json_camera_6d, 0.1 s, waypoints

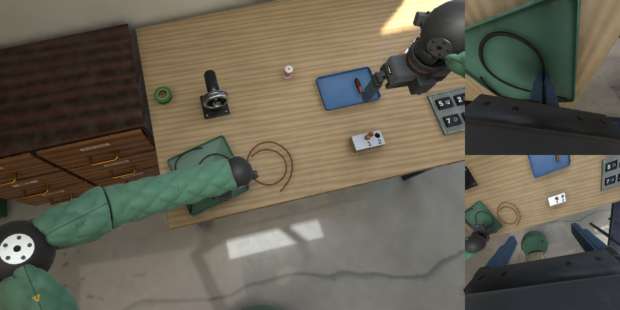R 351 -137 723, 2 29 96, 99 -15 3, 110. L -61 100 1065, -34 25 90, -4 96 -28, 4. Camera 1889, -2 -29 -96
{"right": {"position": [0.351, -0.137, 0.723], "rotation": [-0.155, -0.944, 0.290, 0.988, -0.153, 0.028], "gripper": 0.110}, "left": {"position": [-0.061, 0.100, 1.065], "rotation": [0.939, 0.129, 0.318, -0.036, 0.958, -0.283], "gripper": 0.004}}

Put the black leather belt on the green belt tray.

{"right": {"position": [0.350, -0.137, 0.724], "rotation": [-0.155, -0.945, 0.289, 0.988, -0.154, 0.027], "gripper": 0.110}, "left": {"position": [-0.062, 0.100, 1.065], "rotation": [0.939, 0.129, 0.317, -0.036, 0.958, -0.283], "gripper": 0.044}}
